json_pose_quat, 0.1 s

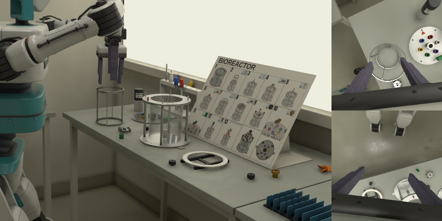R 372 26 318, 0 0 -100, 0 100 0, 128. L 392 515 199, -4 17 -99, 98 17 -1, 80. Base. Camera 260 -1664 607, 17 95 -24, 98 -17 4
{"right": {"position": [0.372, 0.026, 0.318], "rotation": [0.000, 0.001, 1.000, 0.001], "gripper": 0.128}, "left": {"position": [0.392, 0.515, 0.199], "rotation": [0.067, -0.640, -0.763, -0.053], "gripper": 0.080}, "base": [0.000, 0.000, 0.000]}

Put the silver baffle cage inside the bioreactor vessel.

{"left": {"position": [0.392, 0.515, 0.195], "rotation": [0.067, -0.642, -0.762, -0.054]}}
